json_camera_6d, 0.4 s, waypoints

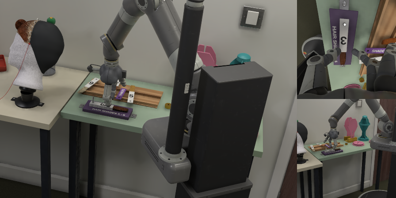R -166 -3 2000, -7 82 57, 21 -55 81, 32, tips 0 -29 176, 30 119 162, 0 26 178, -30 119 162. Base. Camera 1059, 9 -87 -49
{"arm": {"position": [-0.166, -0.003, 2.000], "rotation": [-0.976, -0.175, 0.131, 0.207, -0.548, 0.811], "gripper": 0.032, "thumb": [0.000, -0.029, 0.176], "index": [0.030, 0.119, 0.162], "middle": [0.000, 0.026, 0.178], "ring": [-0.030, 0.119, 0.162]}, "base": [0.000, 0.000, 0.000]}

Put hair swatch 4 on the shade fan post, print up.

{"arm": {"position": [-0.161, -0.042, 2.057], "rotation": [-0.772, -0.374, 0.514, 0.634, -0.397, 0.664], "gripper": 0.031, "thumb": [0.000, -0.029, 0.176], "index": [0.030, 0.124, 0.158], "middle": [0.000, 0.026, 0.178], "ring": [-0.030, 0.124, 0.158]}, "base": [0.000, 0.000, 0.000]}
